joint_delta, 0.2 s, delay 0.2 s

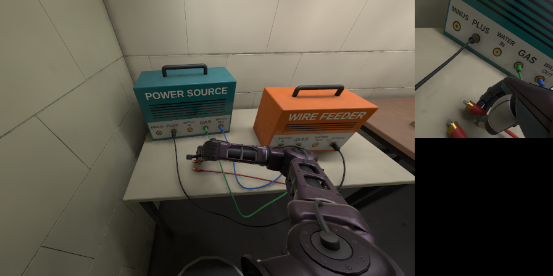R joints 52 51 -70 111 31 -70 83, 518 -168 829, 5 19 -98, 96 -29 -1, 10, tips 12 28 104, 19 51 105, 5 51 105, -8 34 52, -17 33 47. Torso joints 635. Base. Head -24 43. Camera 126 -37 1362, 67 -30 -68, -41 -91 0

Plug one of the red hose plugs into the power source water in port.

R626465466432639413612490t502519492i498489496m500492496r500500498l500500498 B500500500 E500501
